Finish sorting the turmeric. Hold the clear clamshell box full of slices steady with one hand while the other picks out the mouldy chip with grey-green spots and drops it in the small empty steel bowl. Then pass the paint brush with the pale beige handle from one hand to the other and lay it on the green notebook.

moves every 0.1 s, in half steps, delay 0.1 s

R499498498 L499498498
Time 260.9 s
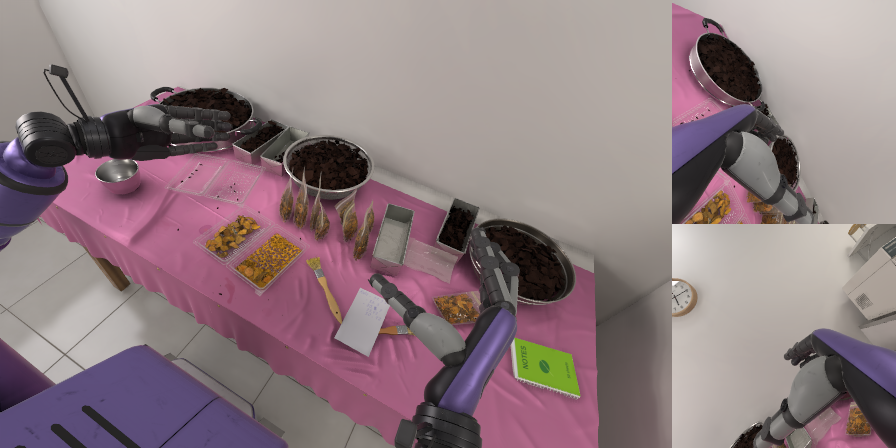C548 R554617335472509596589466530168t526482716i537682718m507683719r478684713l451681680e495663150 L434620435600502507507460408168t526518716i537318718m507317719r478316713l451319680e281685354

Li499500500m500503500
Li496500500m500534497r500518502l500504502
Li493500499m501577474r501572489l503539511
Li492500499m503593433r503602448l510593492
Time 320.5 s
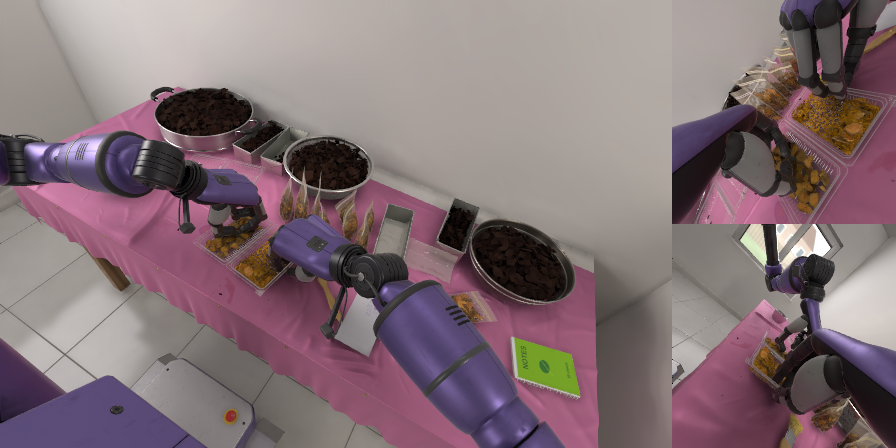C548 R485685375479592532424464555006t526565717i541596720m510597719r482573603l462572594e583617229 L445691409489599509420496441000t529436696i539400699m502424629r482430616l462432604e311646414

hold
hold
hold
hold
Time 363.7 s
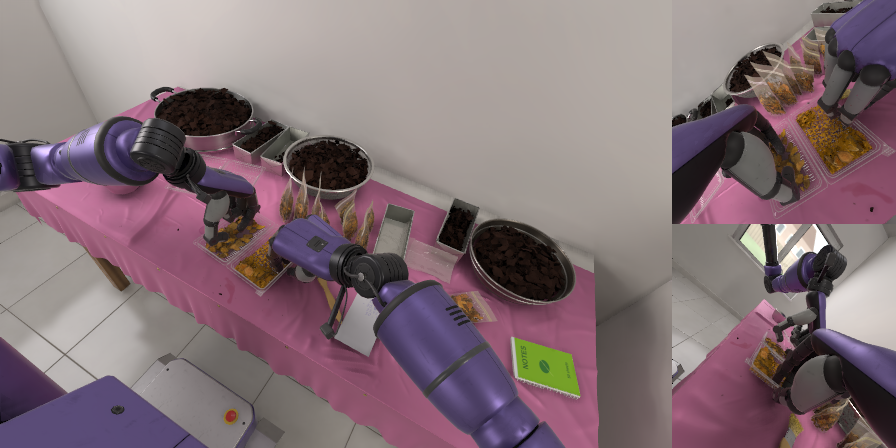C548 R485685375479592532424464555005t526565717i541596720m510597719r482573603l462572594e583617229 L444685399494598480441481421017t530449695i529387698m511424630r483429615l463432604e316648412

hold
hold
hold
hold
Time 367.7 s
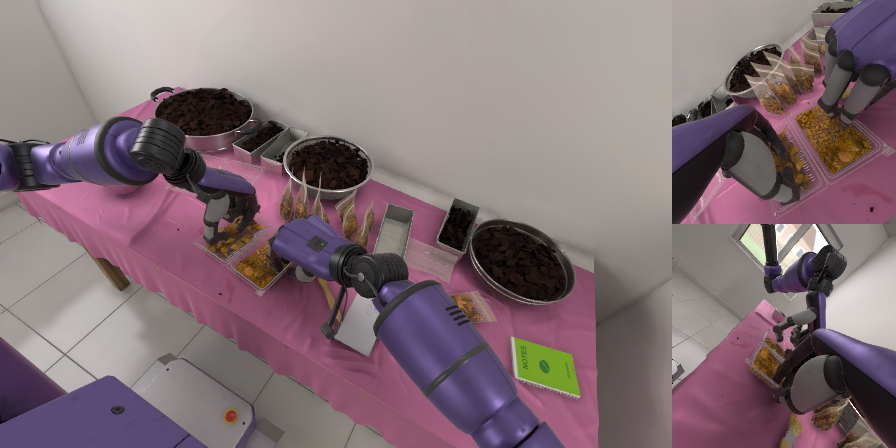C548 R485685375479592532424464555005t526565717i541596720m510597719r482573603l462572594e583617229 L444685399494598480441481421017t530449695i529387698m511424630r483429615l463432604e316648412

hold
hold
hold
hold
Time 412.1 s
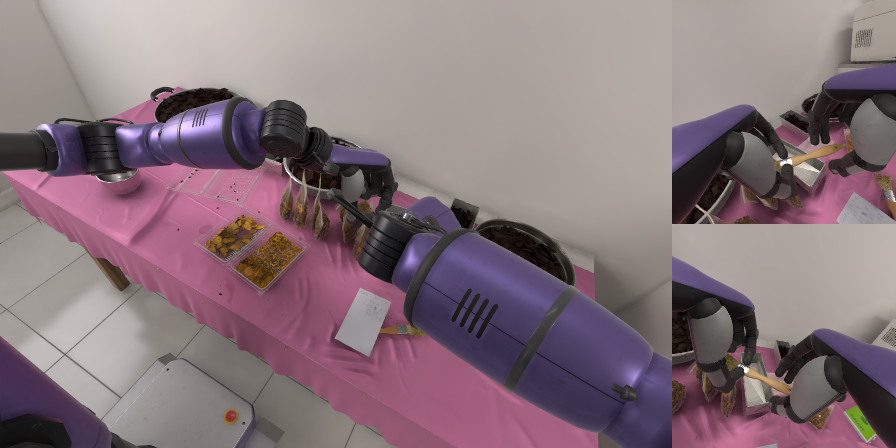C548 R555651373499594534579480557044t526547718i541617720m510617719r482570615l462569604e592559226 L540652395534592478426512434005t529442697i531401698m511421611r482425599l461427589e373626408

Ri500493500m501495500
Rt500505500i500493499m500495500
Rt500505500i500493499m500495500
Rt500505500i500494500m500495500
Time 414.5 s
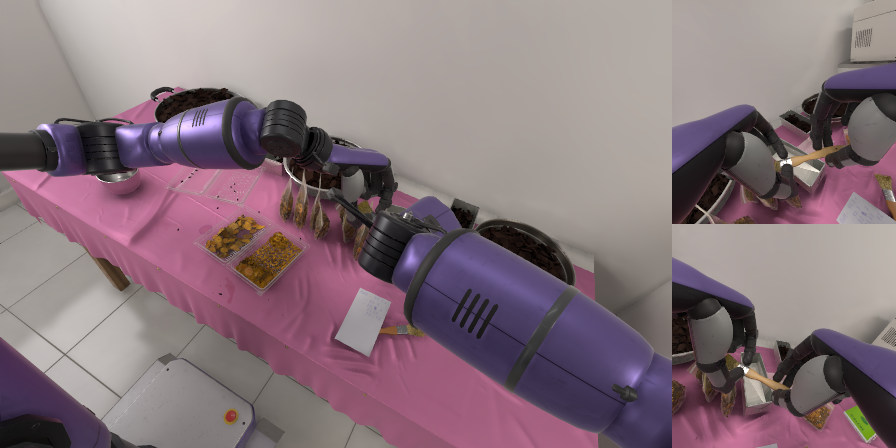C548 R555651373499594534579480557014t526561717i541601720m511602719r482573598l462573589e592559226 L540652395534592478426512434005t529443697i531401698m512421611r483425598l462427589e373626408

Lt500502500i500497500l501500500
Lt500504500i499496500l501500500
Lt500505500i499495500
Lt500510500i498487500m500502508r500501503l501504504
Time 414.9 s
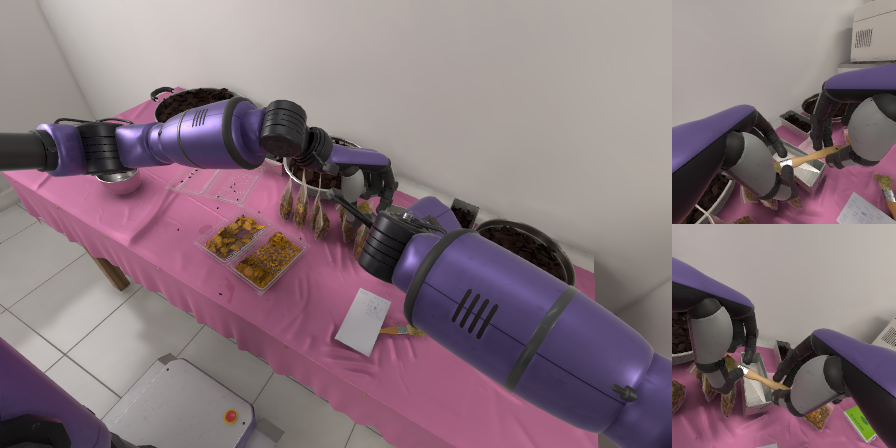C548 R555651373499594534579480557014t526561718i541601719m511602719r483575598l462573589e592559226 L540652395534592478426512434010t529446697i531398698m511421611r483425598l461427589e373626408

Lt499511501i498484499m500503513r500504511l500502504
Lt500507499m499502513r500502507l501503510
Lt500502499i499494500m499500510r500501504l501501506
L497496499r500500503
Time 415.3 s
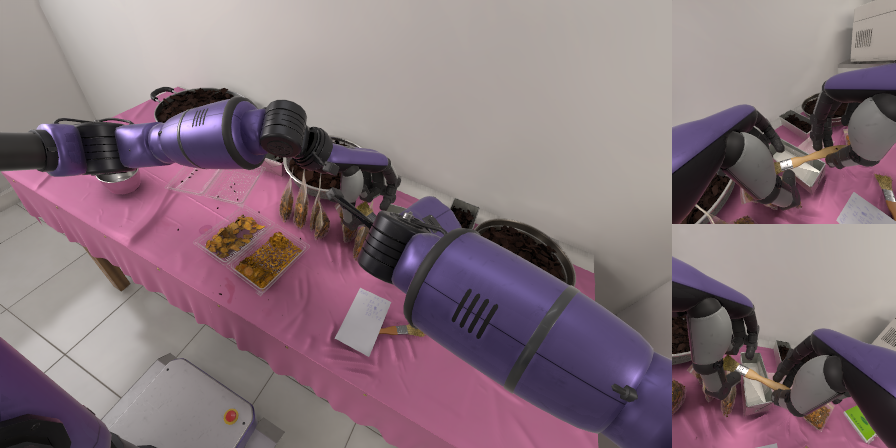C548 R555651373499594534579480557014t526561718i541600719m511602719r483575598l462573589e592559226 L540652395534592478426512434027t528456696i529381697m511424625r483428607l462431597e373626408

L496488500m500500504l501500503
L492476501r500500504
R500498496 L482460503r500500504l501500503
R506500493 L470448505504502500500t500501503i498496507r500500504l501500503
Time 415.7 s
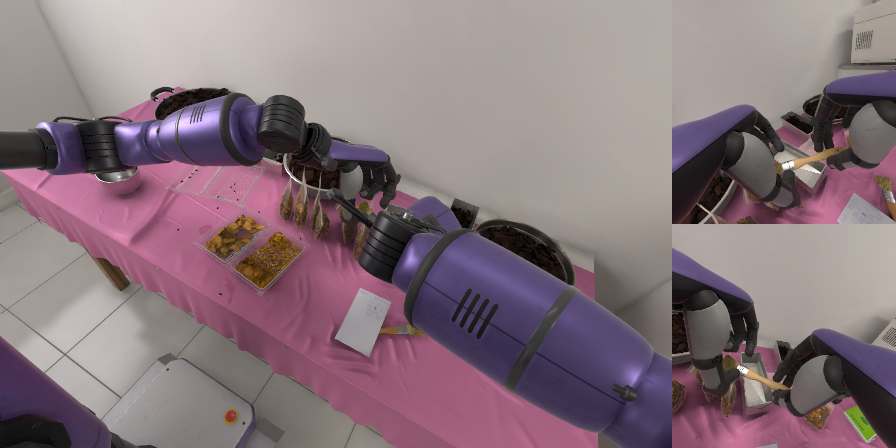C548 R555651373499594534579480557014t526561718i541600719m511602719r483575598l462573589e592559226 L539649396534591478426512434027t528456696i528380698m511424630r483428611l462431601e373625408

R520502486500496500500 L452442510510506498500t500503513i498490520r500501503
R538504477497492499500 L435446510514510497500t498513520r500501502l501501502
R561506464496490501500 L419460512516514496500t498509516r500501502e427494543
R577510456496488501500 L405470510520516497500t499506507e410496545
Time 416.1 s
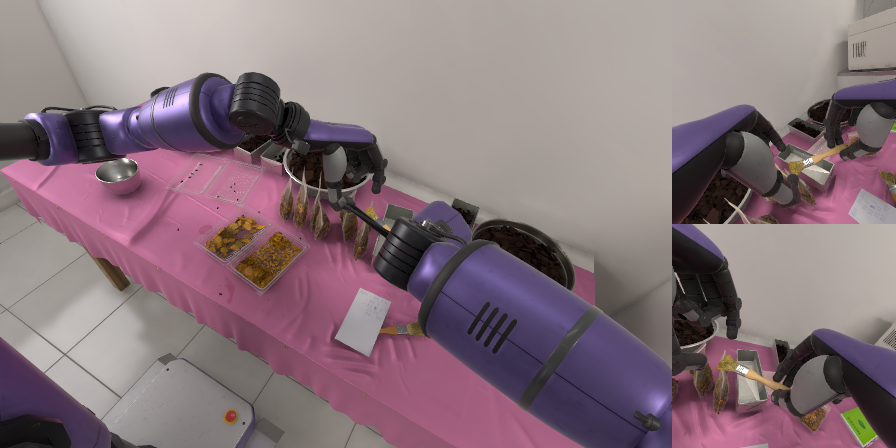C548 R561652370499595532577480561014t526561718i541600719m511602719r483575598l462573589e591560220 L527637398537592486424521439042t527465713i526369718m511424630r483429615l463432604e365623414

R588512449496486501500 L400476512520518497500e402500540
R591510446498486501500 L404478511518518497500e401500533
R591508446498488501500 L414482511516516498500t500500499e412494527
R591510446498488501500 L430486507513514499500e427492521
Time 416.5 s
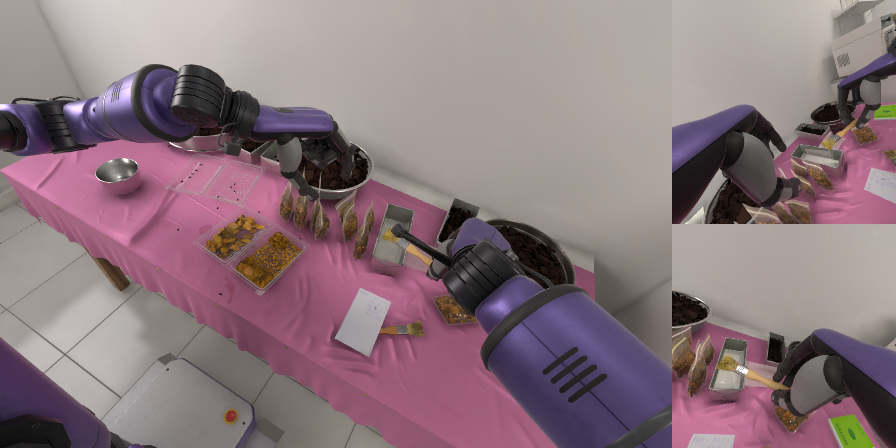C548 R579655359494596527569485571014t526561718i541600719m511602719r483575598l462573589e588565197 L506631402542591498420536452044t526467717i527370718m511424630r483429616l463432604e343623423

R595512447496488501500 L453492505509510501500e450490515
R597512446496488500500 L469496503504506505500e472490511
R595510447497488499500 L485498499e492488507
R591512446497490499500 L495498498500502504500e501494504
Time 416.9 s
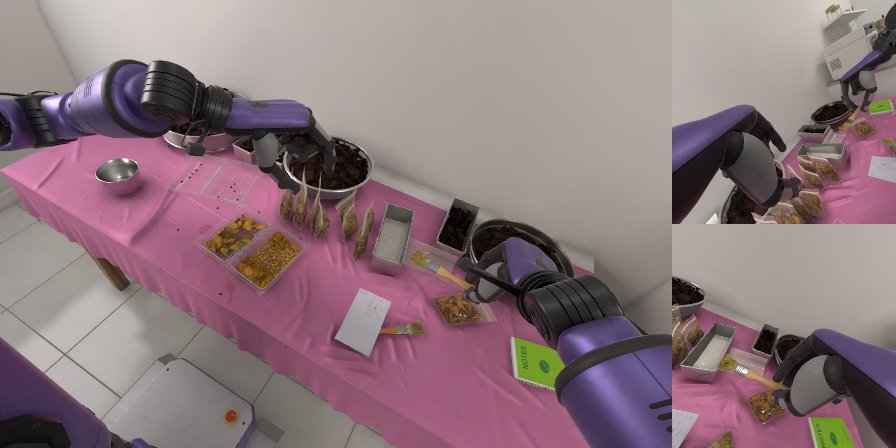C548 R600659348490597521559489580014t526561718i541600719m511602719r483575598l462573589e583570182 L497629404543590502418540459043t526466716i527370718m511424630r483429616l463432604e330623426

R593512447495490498500 Le504498500
R595512447495488498500
R592510450496488500500
R590512449495490498500
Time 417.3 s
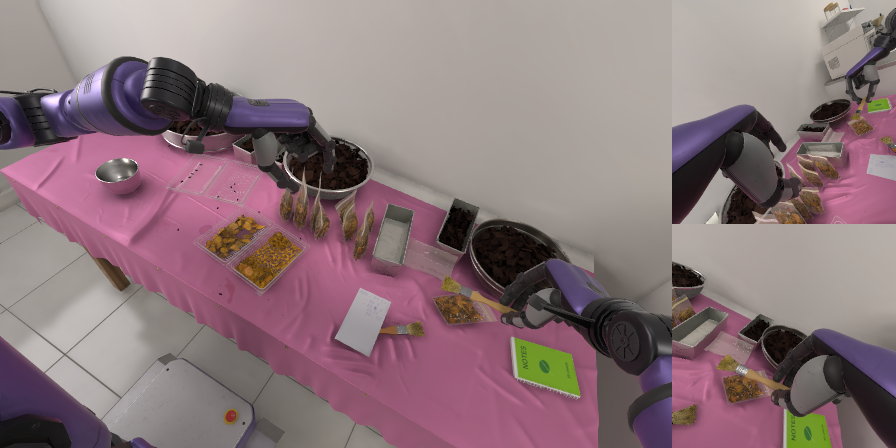C548 R620662336487598516549493587014t526561718i541600719m511602719r483575598l462573589e580572176 L497629404542591501417539460043t526466716i527370718m511424630r483429616l463432604e330622426

R591512448495490498500
R591514448493488498500
R590512451492488497500
R585516453492490497500
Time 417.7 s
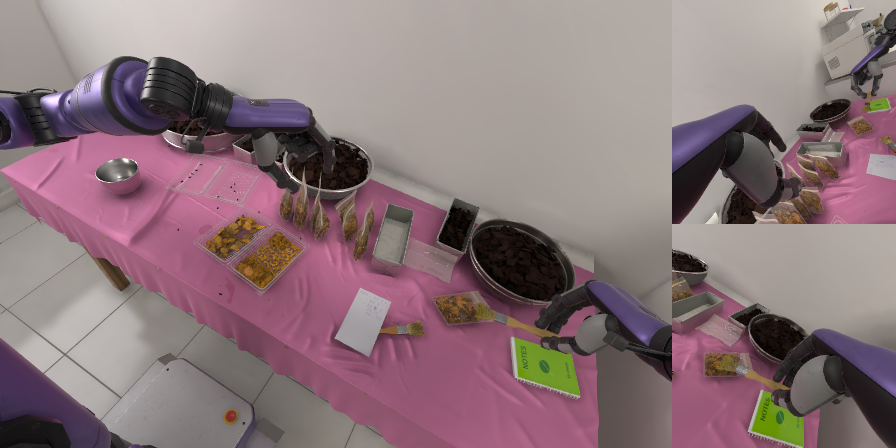C548 R640665325484598510539497592014t526561718i541600719m511602719r483575598l462573589e581571179 L497629404542591501417539460043t526466716i527370718m511424630r483429616l463432604e330622426

R573524457494492496500e527482565
R562532466497494497500e525486565
R547544471e524494562
R532554477496502495500
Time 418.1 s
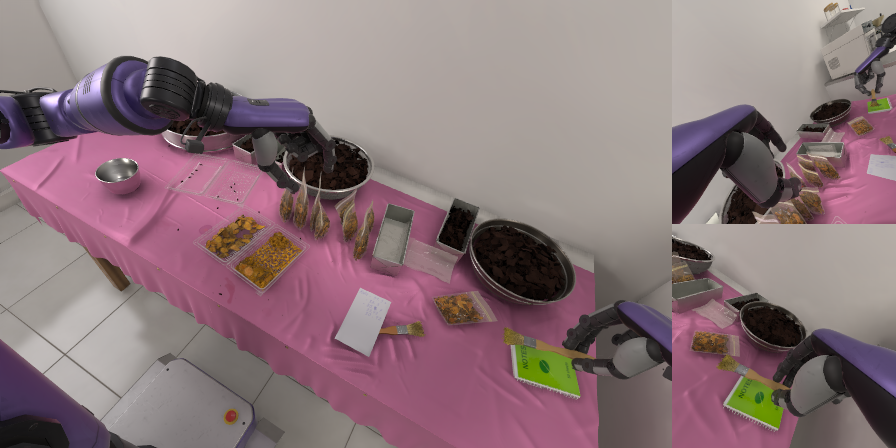C548 R656671316483598507531499595014t526561718i541600719m511602719r483575598l462573589e585569187 L496629404542591501417539460043t527466716i527370718m511424630r483429616l463432604e330622426

R520550486
R512542491
R506532493
R501524497
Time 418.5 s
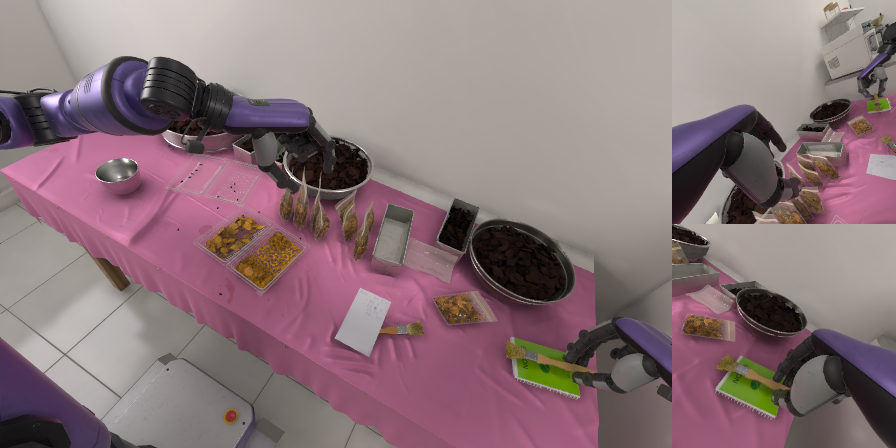C548 R660681314483598506531500595014t526561718i541600719m511602719r483575598l462573589e586570192 L496629404542591501417539460043t527466716i527370718m511424630r483429616l463432604e330622426

R499512498
R497504499
hold
hold
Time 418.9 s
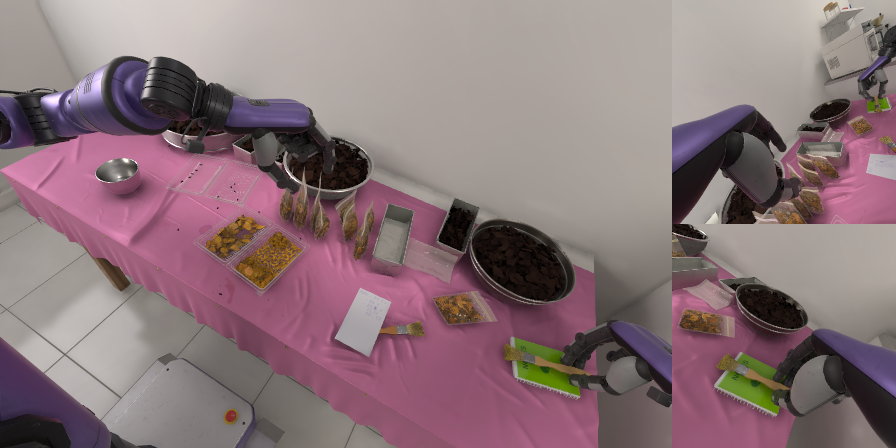C548 R661685314485599505532500595014t526561718i541600719m511602719r483575598l462573589e587571193 L496629404542591501417539460043t527466716i527370718m511424630r483429616l463432604e330622426

hold
hold
hold
hold
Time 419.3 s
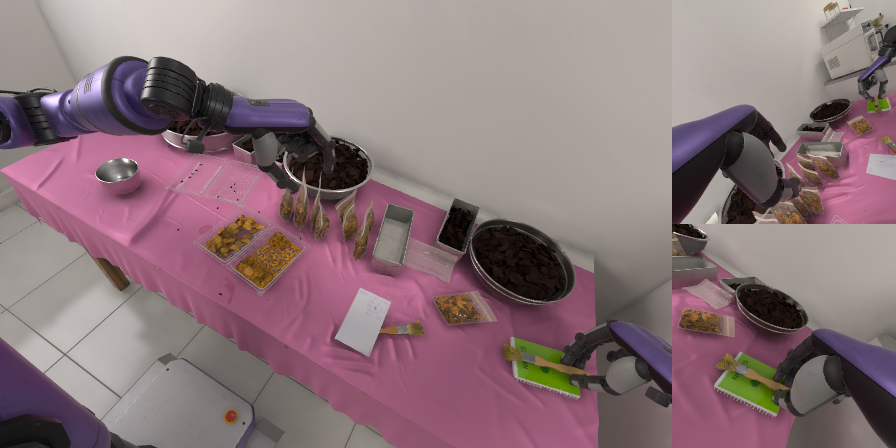C548 R661685314485599505532500595014t526561718i541600719m511602719r483575598l462573589e587571193 L496629404542591501417539460043t527466716i527370718m511424630r483429616l463432604e330622426

hold
Rt501509498i499495499m500496499
Rt500501500i500499500m500499500
Rt500499500i500501500m500501500l500500501
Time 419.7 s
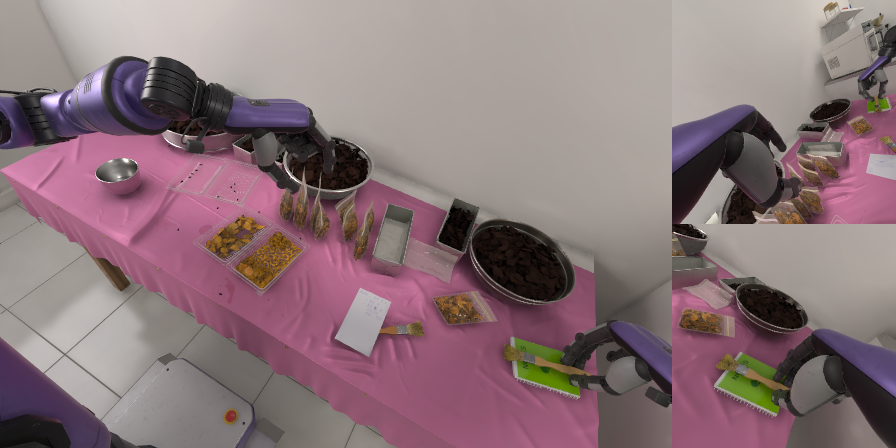C548 R661685314485599505532500595015t526560718i541600720m511602719r483575598l462573589e587571193 L496629404542591501417539460043t527466716i527370718m511424630r483429616l463432604e330622426

Rt500498500i500503500m500503500l500500501
Rt500497500i500504500m500505500l501500500
Rt500495499i500508499m500508500r500499502l501499502
Rt501489500i500512500m500514501r499500506
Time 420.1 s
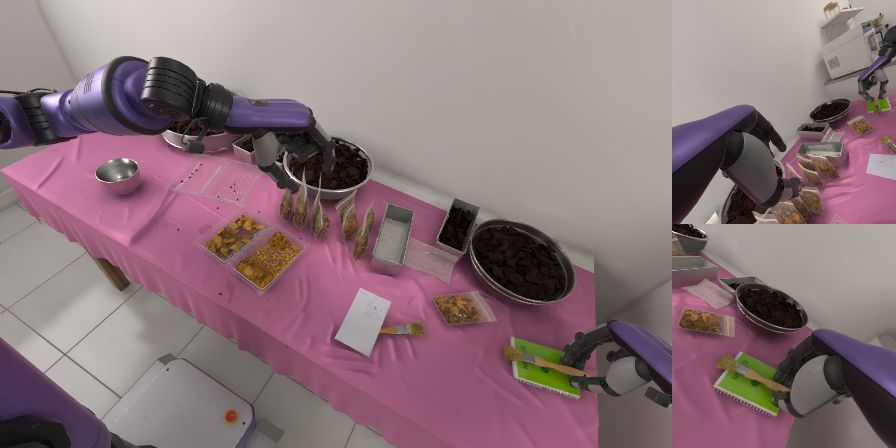C548 R661686313485599505532500595021t526557718i541604720m511605718r483575598l461573589e587571193 L497629404542591501417539460043t527466716i527370718m511424630r483429616l463432604e330622426

Rt501491500m500514501r500499508l501497509
Rt500496500m500511501r500498505l501498506
Rm501507501r501495508l502496506
R497494499r500496507l502498505
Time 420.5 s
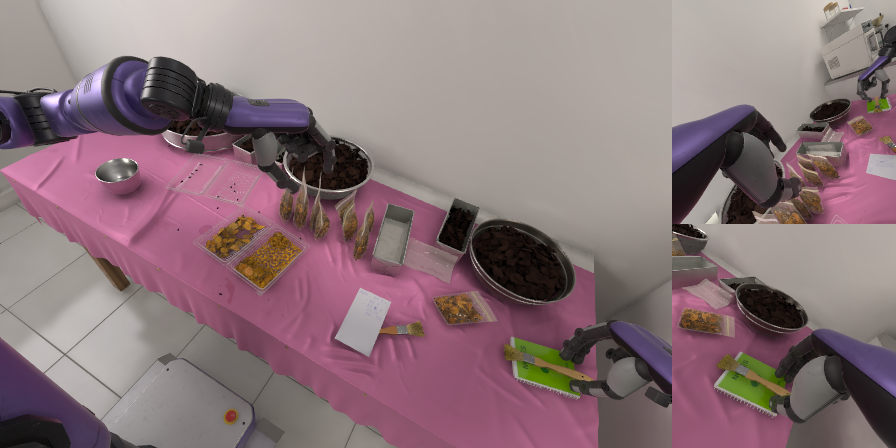C548 R661685314485599505532500595043t526548718i541615720m511619719r483573606l462570597e587571193 L496629404542591501417539460043t527466716i527370718m511424630r483429616l463432604e330622426

R497484497m501502501r500498508
R497468497t500493500i500508500m500507500r500500504l501500503
R494446496502504499500t500485500i500515500m500510500l500501502
R489430494504508499500m499507500l500501502
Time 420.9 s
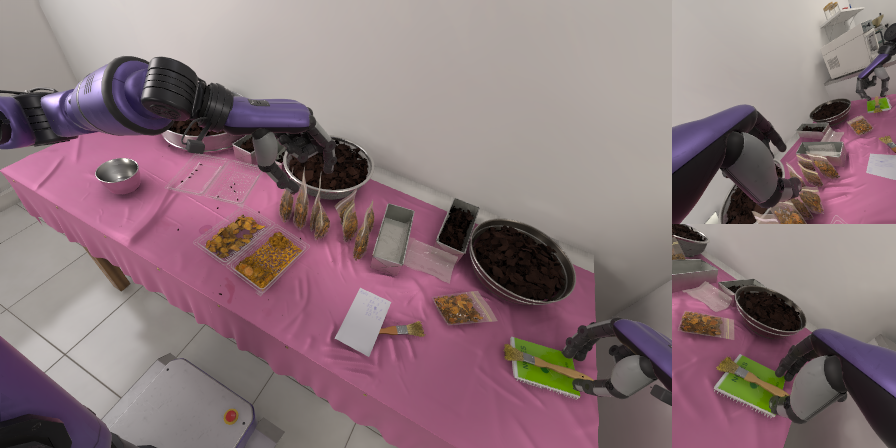C548 R661681314486599506533499594052t526545718i541620720m511625719r483570615l463567602e586571191 L497630404542591501417539460043t527466716i527370718m511424630r483429616l463432604e330622426

R482426487505514496500r499500501
R475430486507518495500
R469436482509524495500
R467442481510526494500
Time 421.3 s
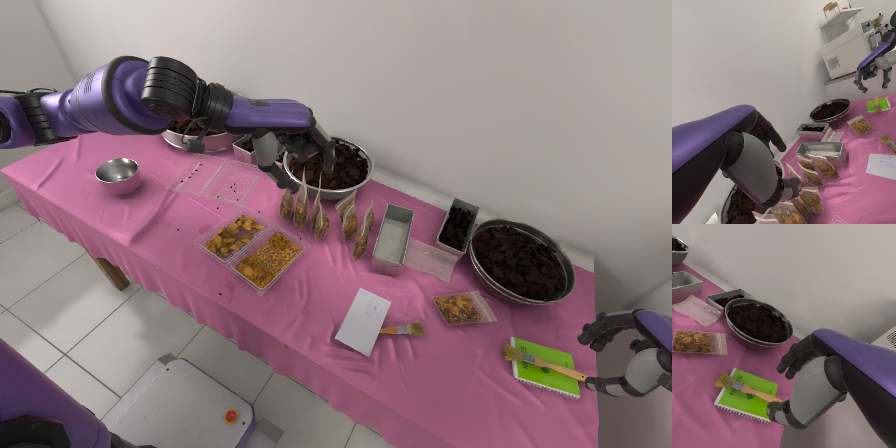C548 R657666312492599512545493589070t526534718i541630720m511630720r482570616l463568604e580572177 L497629404542591501417539460043t527466716i527370718m511424630r483429616l463432604e330622426

R466444483512526493500
R465448486512526493500
R467452487511522496500
R474462488507516497500e496506495
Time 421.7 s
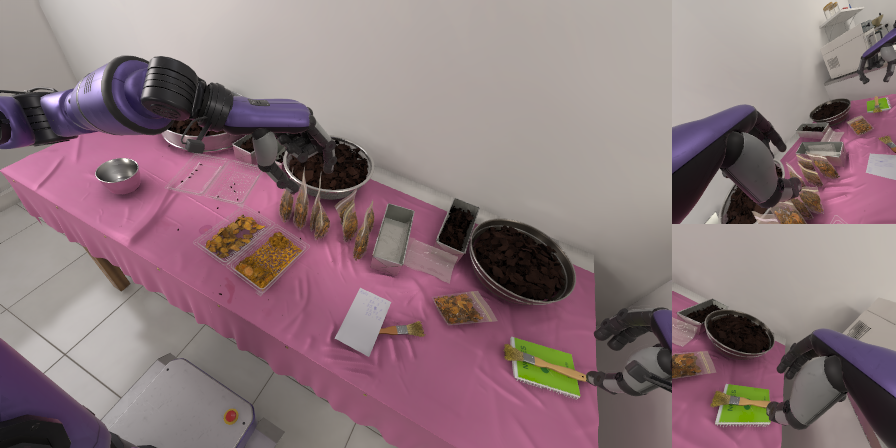C548 R652653309504597522564480574070t526534718i541630720m511630720r482570616l463568604e570578159 L497629404542591501417539460043t527466716i527370718m511424630r483429616l463432604e330622427

R482476492504510500500e505504509
R490488497501504502500
R495494498499500503500
hold
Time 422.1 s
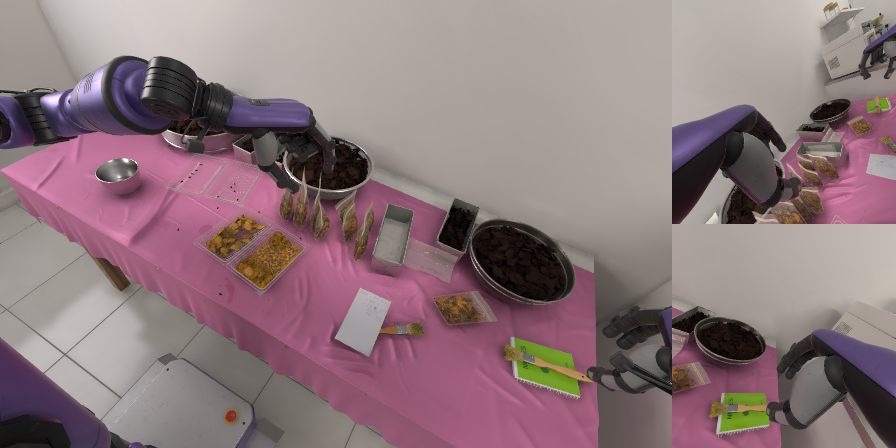C548 R649647308509596525570476568070t526534718i541630720m511630720r482570616l463568604e565581153 L497629404542591501417539460043t527466716i527370718m511424630r483429616l463432604e330622426

hold
hold
hold
hold
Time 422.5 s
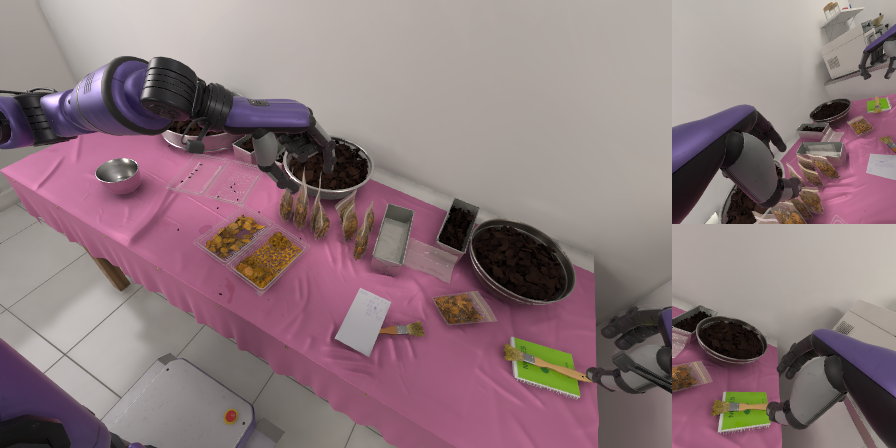C548 R649648308507597525569477568070t526534718i541630720m511630720r482570616l463568604e566581153 L496629404542591501417539460043t527466716i527370718m511424630r483429616l463432604e330622426

hold
hold
hold
hold
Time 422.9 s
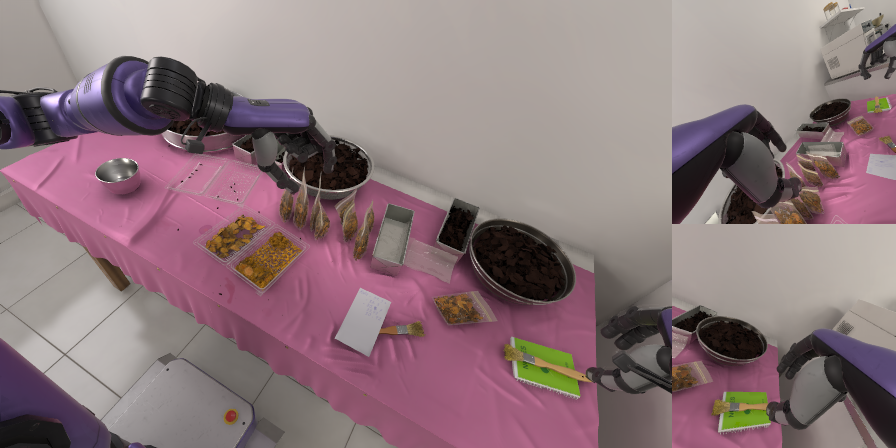C548 R649648308507597525569477568070t526534718i541630720m511630720r482570616l463568604e566581153 L496629404542591501417539460043t527466716i527370718m511424630r483429616l463432604e330622426

hold
hold
hold
hold
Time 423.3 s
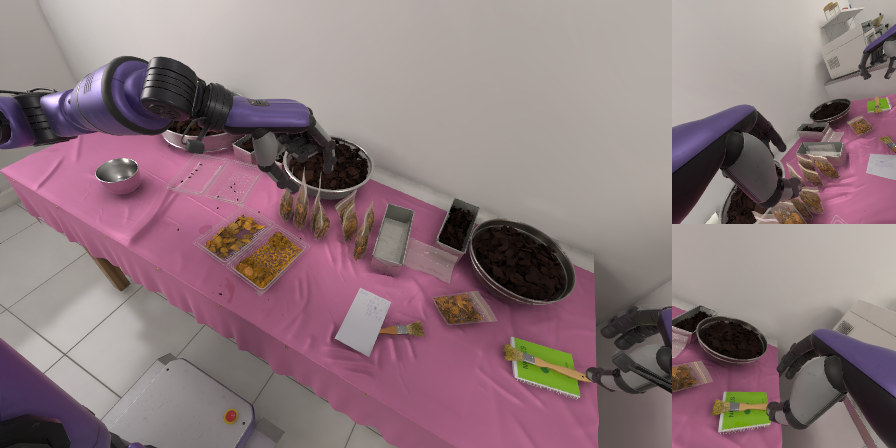C548 R649648308507597525569477568070t526534718i541630720m511630720r482570616l463568604e566581153 L496629404542591501417539460043t527466716i527370718m511424630r483429616l463432604e330622426

hold
hold
hold
hold
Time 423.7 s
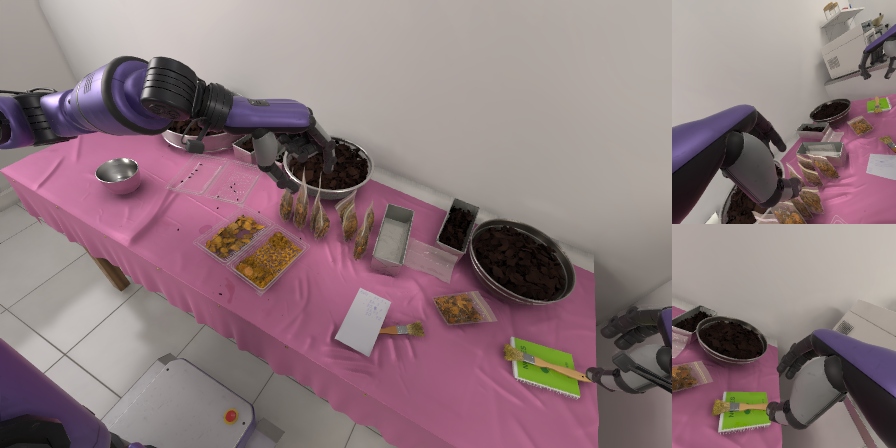C548 R649648308507597525569477568070t526534718i541630720m511630720r482570616l463568604e566581153 L496629404542591501417539460043t527466716i527370718m511424630r483429616l463432604e330622426

hold
hold
hold
hold
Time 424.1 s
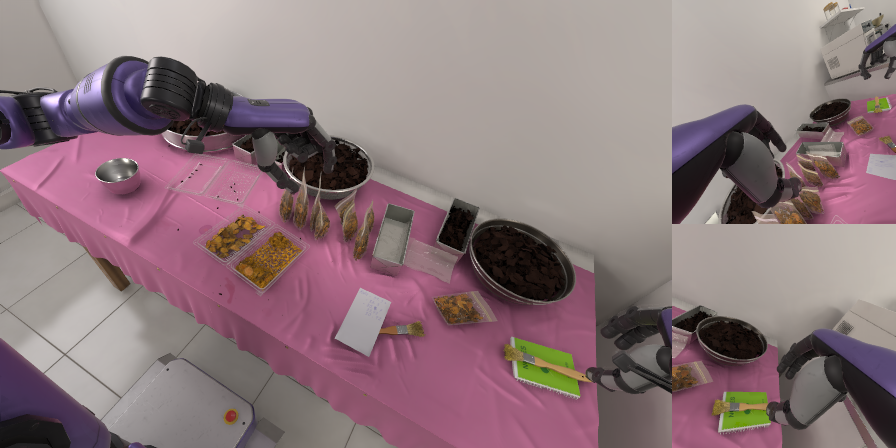C548 R649648308507597525569477568070t526534718i541630720m511630720r482570616l463568604e566581153 L496629404542591501417539460043t527466716i527370718m511424630r483429616l463432604e330622426

hold
hold
hold
hold
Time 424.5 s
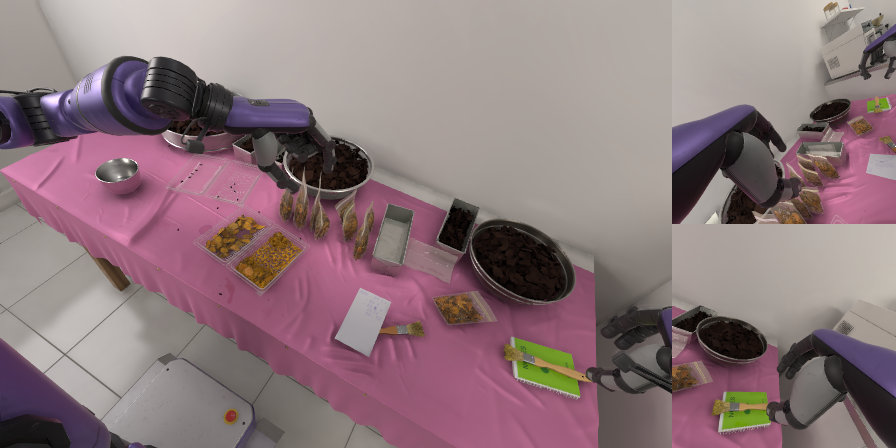C548 R649648308507597525569477568070t526534718i541630720m511630720r482570616l463568604e566581153 L496629404542591501417539460043t527466716i527370718m511424630r483429616l463432604e330622426

hold
hold
hold
hold
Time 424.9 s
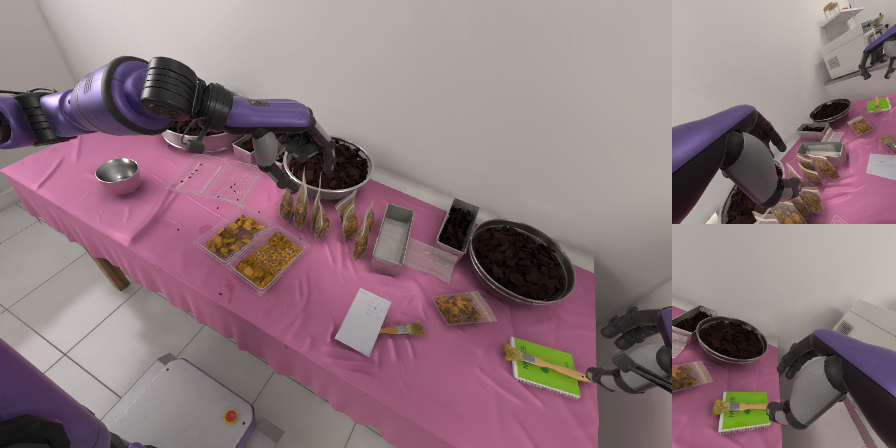C548 R649648308507597525569477568070t526534718i541630720m511630720r482570616l463568604e566581153 L496629404542591501417539460043t527466716i527370718m511424630r483429616l463432604e330622426

hold
hold
hold
hold
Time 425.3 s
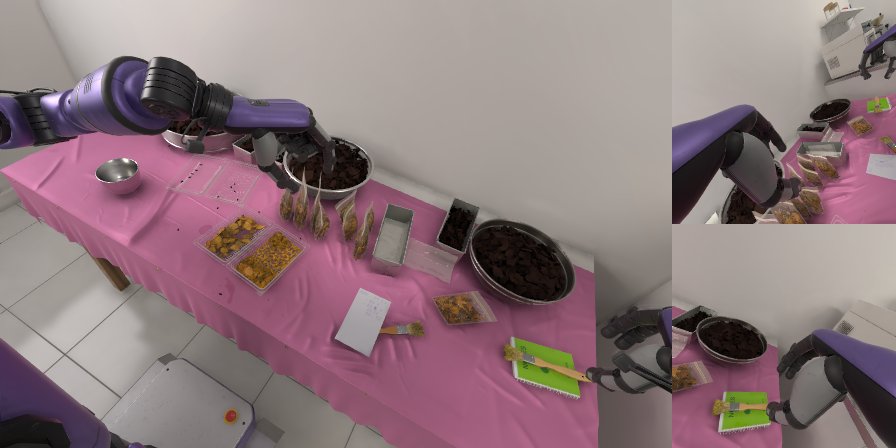C548 R649648308507597525569477568070t526534718i541630720m511630720r482570616l463568604e566581153 L496629404542591501417539460043t527466716i527370718m511424630r483429616l463432604e330622426

hold
hold
hold
hold
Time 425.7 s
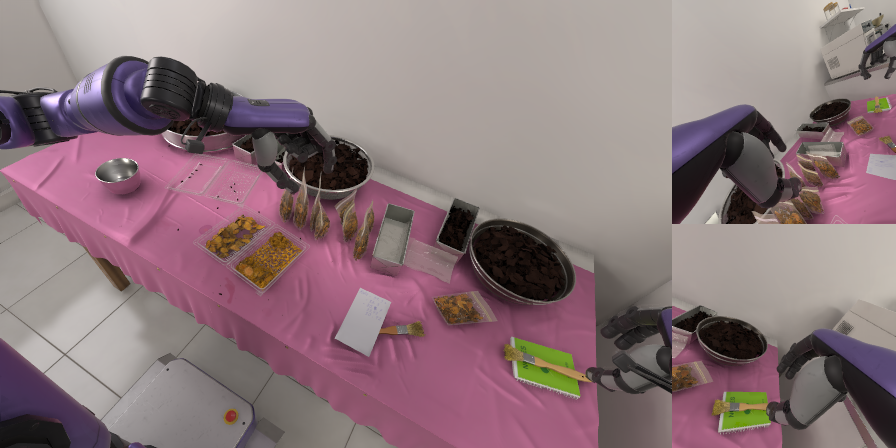C548 R649648308507597525569477568070t526534718i541630720m511630720r482570616l463568604e566581153 L496629404542591501417539460043t527466716i527370718m511424630r483429616l463432604e330622426

hold
hold
hold
hold
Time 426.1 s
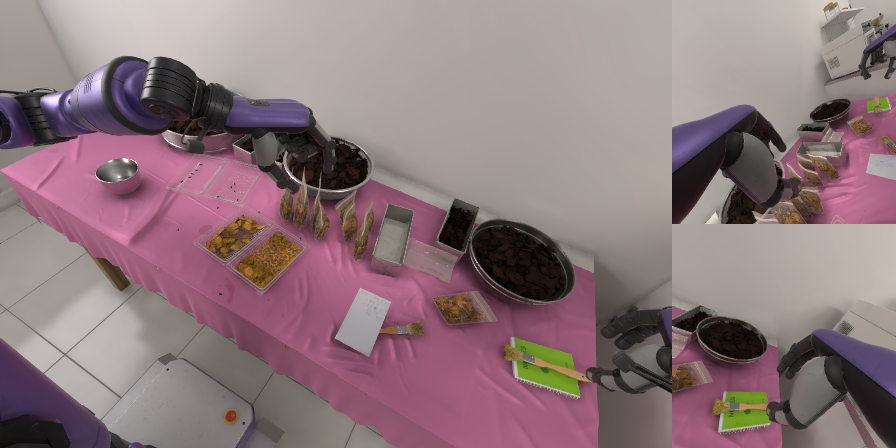C548 R649648308507597525569477568070t526534718i541630720m511630720r482570616l463568604e566581153 L496629404542591501417539460043t527466716i527370718m511424630r483429616l463432604e330622426

hold
hold
hold
hold
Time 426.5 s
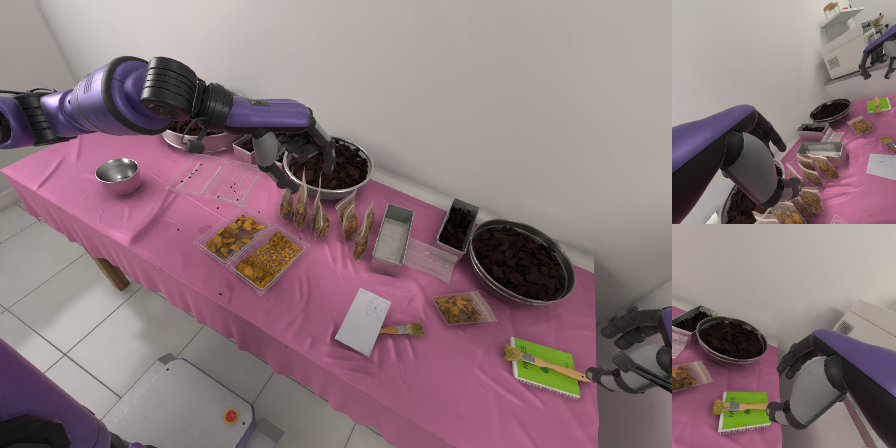C548 R649648308507597525569477568070t526534718i541630720m511630720r482570616l463568604e566581153 L496629404542591501417539460043t527466716i527370718m511424630r483429616l463432604e330622426

hold
hold
hold
hold
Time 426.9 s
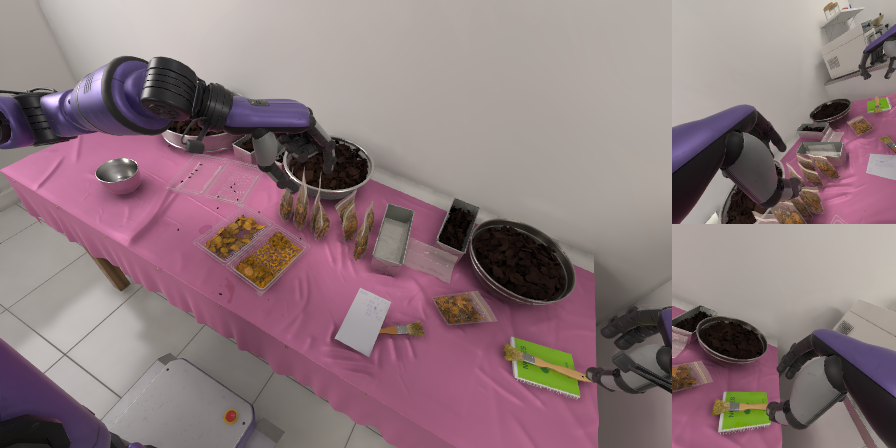C548 R649648308507597525569477568070t526534718i541630720m511630720r482570616l463568604e566581153 L496629404542591501417539460043t527466716i527370718m511424630r483429616l463432604e330622426

hold
hold
hold
hold
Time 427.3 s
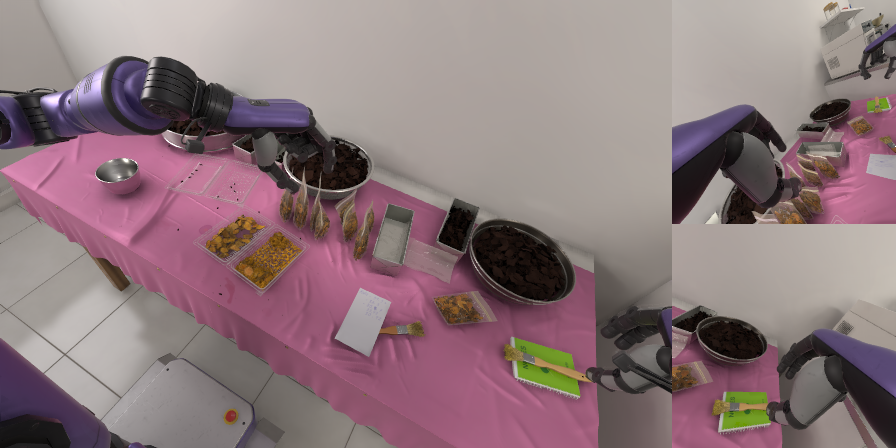C548 R649648308507597525569477568070t526534718i541630720m511630720r482570616l463568604e566581153 L496629404542591501417539460043t527466716i527370718m511424630r483429616l463432604e330622426

hold
hold
hold
hold
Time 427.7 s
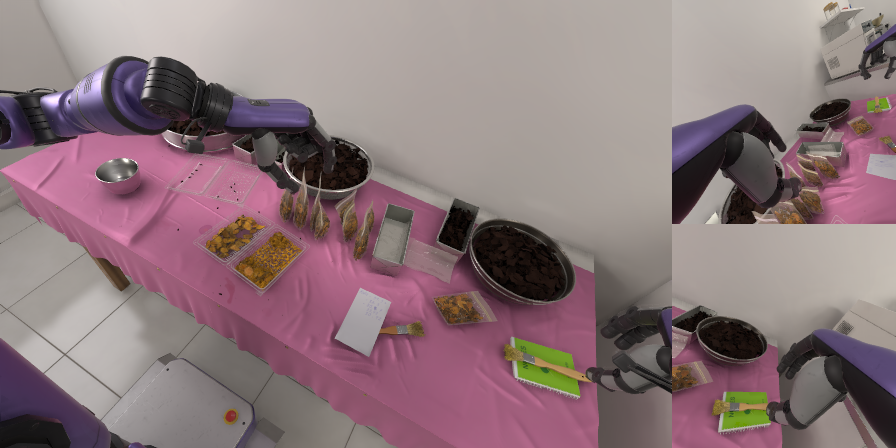C548 R649648308507597525569477568070t526534718i541630720m511630720r482570616l463568604e566581153 L496629404542591501417539460043t527466716i527370718m511424630r483429616l463432604e330622426

hold
hold
hold
hold
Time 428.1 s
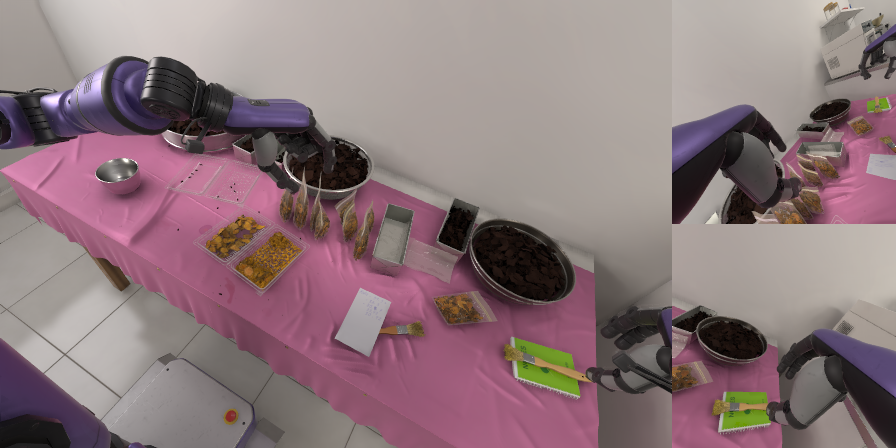C548 R649648308507597525569477568070t526534718i541630720m511630720r482570616l463568604e566581153 L496629404542591501417539460043t527466716i527370718m511424630r483429616l463432604e330622426

hold
hold
hold
hold
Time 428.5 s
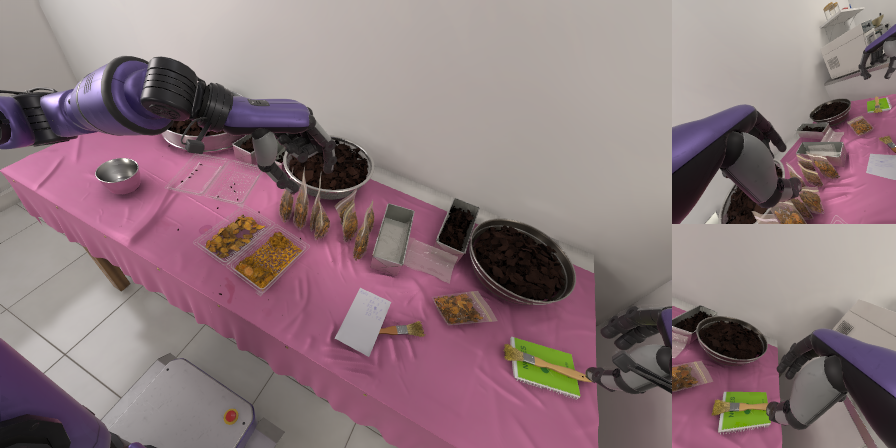C548 R649648308507597525569477568070t526534718i541630720m511630720r482570616l463568604e566581153 L496629404542591501417539460043t527466716i527370718m511424630r483429616l463432604e330622426

done
